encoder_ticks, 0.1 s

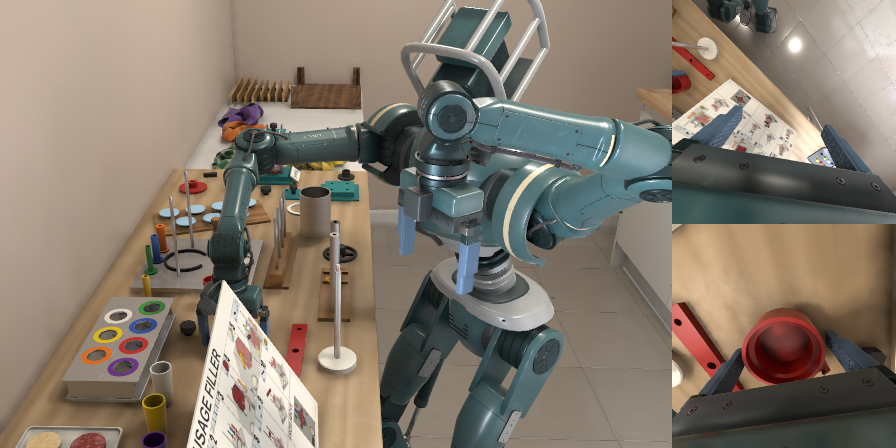R joints 90 25 -107 83 -87 73 8, 508 -112 30, -1 0 -100, 76 -65 -1, 109. L joints -21 129 44 92 -52 103 -152, 400 338 389, 0 0 -100, 0 100 0, 110. Torso joints 405. Base. Camera 928 938 826, -48 -76 -43, -85 53 1
3072,2334,831,2993,1053,2884,2141,109,1809,3518,2546,3091,1454,3219,320,110,405,0,0,2048

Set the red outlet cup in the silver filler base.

3072,2334,831,2993,1053,2884,2140,69,1809,3518,2546,3091,1455,3219,320,110,405,0,0,2048
